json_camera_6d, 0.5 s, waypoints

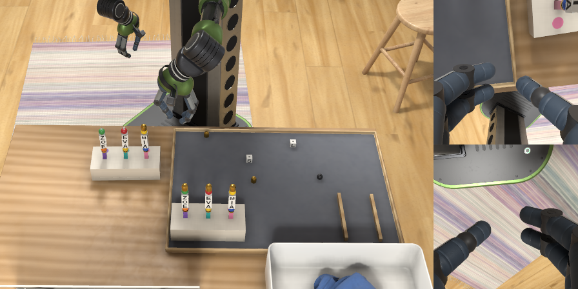R -320 -351 2322, -3 68 73, -62 56 -55, 27, tips 0 -23 145, 12 22 147, -12 22 147. L -104 -77 1628, -3 68 73, -98 -17 12, 20, tips 0 19 145, 12 -18 147, -12 -18 146. Base. Camera 2102, 2 -68 -73
{"right": {"position": [-0.320, -0.351, 2.322], "rotation": [0.781, 0.471, -0.410, -0.623, 0.559, -0.546], "gripper": 0.027, "thumb": [0.000, -0.023, 0.145], "index": [0.012, 0.022, 0.147], "middle": [-0.012, 0.022, 0.147]}, "left": {"position": [-0.104, -0.077, 1.628], "rotation": [-0.209, 0.710, -0.672, -0.978, -0.171, 0.123], "gripper": 0.020, "thumb": [0.000, 0.019, 0.145], "index": [0.012, -0.018, 0.147], "middle": [-0.012, -0.018, 0.146]}, "base": [0.000, 0.000, 0.000]}

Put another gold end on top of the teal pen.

{"right": {"position": [-0.320, -0.351, 2.322], "rotation": [0.781, 0.471, -0.410, -0.623, 0.559, -0.546], "gripper": 0.027, "thumb": [0.000, -0.023, 0.146], "index": [0.012, 0.021, 0.147], "middle": [-0.012, 0.021, 0.147]}, "left": {"position": [-0.029, -0.061, 1.726], "rotation": [-0.225, 0.709, -0.668, -0.974, -0.179, 0.137], "gripper": 0.020, "thumb": [0.000, 0.019, 0.145], "index": [0.012, -0.018, 0.147], "middle": [-0.012, -0.018, 0.146]}, "base": [0.000, 0.000, 0.000]}
